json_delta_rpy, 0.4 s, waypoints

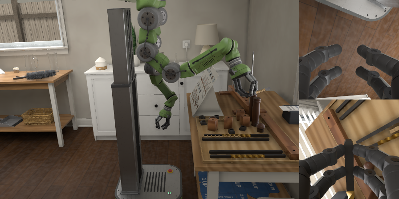R 554 -350 1002, 37 -37 -85, -73 44 -51, 6, tips 18 -11 145, 18 11 146, -18 11 146, -18 -11 145. L 75 288 547, -36 -2 -93, -88 -33 34, 20, tips 18 18 146, 18 -18 146, -18 -18 146, -18 18 146. Base. Camera 211 -1610 1402, -10 94 -31, 99 9 -5

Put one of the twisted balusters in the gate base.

{"right": {"position": {"x": 58.5, "y": 91.8, "z": 83.5}, "rotation": {"roll": -16.8, "pitch": -3.0, "yaw": 19.4}, "grip": 0.00, "thumb": {"thumb_x": 0.0, "thumb_y": 26.0, "thumb_z": -16.0}, "index": {"index_x": 0.0, "index_y": -39.4, "index_z": -27.1}, "middle": {"middle_x": 0.0, "middle_y": -39.9, "middle_z": -28.0}, "ring": {"ring_x": 0.0, "ring_y": 37.5, "ring_z": -25.8}}, "left": {"position": {"x": -0.1, "y": 0.1, "z": 0.0}, "thumb": {"thumb_x": 0.0, "thumb_y": 0.1, "thumb_z": 0.0}, "index": {"index_x": 0.0, "index_y": -0.3, "index_z": 0.1}, "middle": {"middle_x": 0.0, "middle_y": -0.3, "middle_z": 0.1}, "ring": {"ring_x": 0.0, "ring_y": 0.3, "ring_z": 0.1}}}
